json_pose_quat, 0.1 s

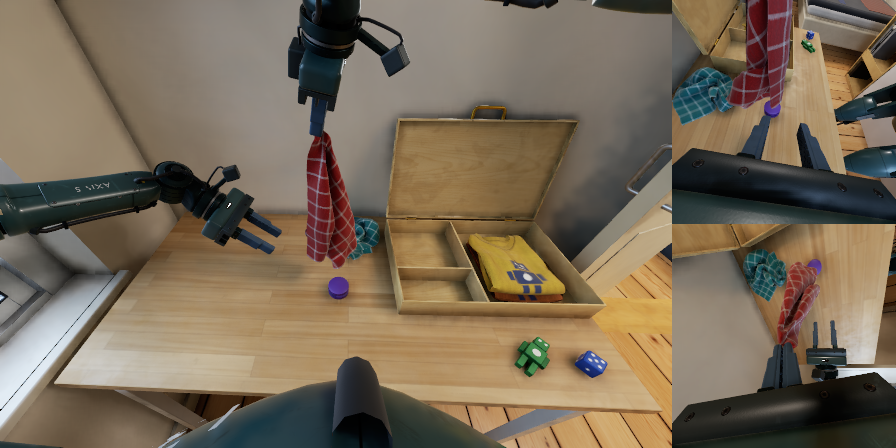R 516 65 1168, 31 19 -93, -95 7 -31, 1. L 474 168 942, -4 -79 -61, -100 6 0, 39. Base. Head 4 42. Camera 113 6 1320, 74 5 -67, 7 -100 0
{"right": {"position": [0.516, 0.065, 1.168], "rotation": [0.183, -0.682, 0.707, -0.039], "gripper": 0.001}, "left": {"position": [0.474, 0.168, 0.942], "rotation": [0.318, 0.616, -0.653, 0.303], "gripper": 0.039}, "base": [0.000, 0.000, 0.000], "head": [0.070, 0.732]}

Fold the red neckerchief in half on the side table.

{"right": {"rotation": [0.183, -0.681, 0.708, -0.039], "gripper": 0.000}, "left": {"position": [0.488, 0.157, 0.936], "rotation": [0.337, 0.581, -0.680, 0.294]}, "head": [0.069, 0.732]}
